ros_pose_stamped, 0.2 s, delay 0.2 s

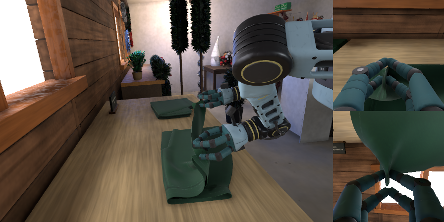R 476 -248 165, 97 20 -14, -21 98 0, 1, tips 18 -10 128, 19 7 128, -19 5 127, -19 -5 127. L 461 81 117, 93 26 -27, 27 -96 0, 0, tips 19 3 132, 19 -6 133, -19 -17 129, -19 1 129. Base. Camera 427 625 412, 21 -93 -31, -98 -20 -6
right_pose: {position: {x: 0.4757, y: -0.2478, z: 0.1653}, orientation: {x: -0.080, y: 0.751, z: 0.066, w: 0.652}}
right_gripper: {position: 0.0007}
right_thumb: {thumb_x: 0.0183, thumb_y: -0.0101, thumb_z: 0.1282}
right_index: {index_x: 0.0186, index_y: 0.0068, index_z: 0.1276}
right_middle: {middle_x: -0.0186, middle_y: 0.0050, middle_z: 0.1271}
right_ring: {ring_x: -0.0186, ring_y: -0.0052, ring_z: 0.1269}
left_pose: {position: {x: 0.4612, y: 0.0811, z: 0.1169}, orientation: {x: -0.790, y: -0.110, z: -0.597, w: 0.083}}
left_gripper: {position: 0.0000}
left_thumb: {thumb_x: 0.0186, thumb_y: 0.0031, thumb_z: 0.1320}
left_index: {index_x: 0.0186, index_y: -0.0061, index_z: 0.1331}
left_middle: {middle_x: -0.0186, middle_y: -0.0169, middle_z: 0.1292}
left_ring: {ring_x: -0.0186, ring_y: 0.0009, ring_z: 0.1287}
base: {forward: 0.0000, left: 0.0000, turn_left: 0.000}

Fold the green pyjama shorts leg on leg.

right_pose: {position: {x: 0.4517, y: -0.2560, z: 0.1245}, orientation: {x: -0.080, y: 0.720, z: 0.076, w: 0.685}}
right_gripper: {position: 0.0000}
right_thumb: {thumb_x: 0.0182, thumb_y: 0.0055, thumb_z: 0.1205}
right_index: {index_x: 0.0186, index_y: -0.0162, index_z: 0.1135}
right_middle: {middle_x: -0.0186, middle_y: -0.0155, middle_z: 0.1143}
right_ring: {ring_x: -0.0186, ring_y: 0.0153, ring_z: 0.1141}
left_pose: {position: {x: 0.4435, y: 0.0775, z: 0.0905}, orientation: {x: -0.768, y: -0.119, z: -0.622, w: 0.098}}
left_thumb: {thumb_x: 0.0186, thumb_y: -0.0213, thumb_z: 0.1164}
left_index: {index_x: 0.0186, index_y: 0.0309, index_z: 0.1062}
left_middle: {middle_x: -0.0186, middle_y: 0.0100, middle_z: 0.1159}
left_ring: {ring_x: -0.0186, ring_y: -0.0239, ring_z: 0.1113}
base: {forward: -0.0001, left: 0.0001, turn_left: 0.000}
